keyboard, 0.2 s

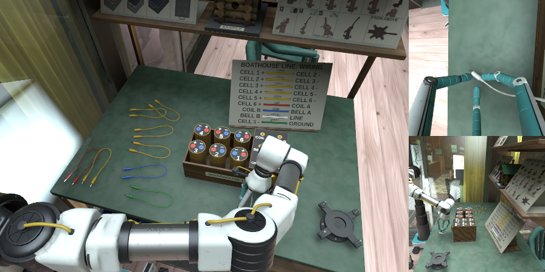R 113 945 398, -23 94 -24, 66 34 67, 22, tips 0 -17 200, 15 9 200, -15 8 199. Base. Camera 992, -3 78 62, 100 3 0

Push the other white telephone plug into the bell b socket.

> a4 f16 s3 x1
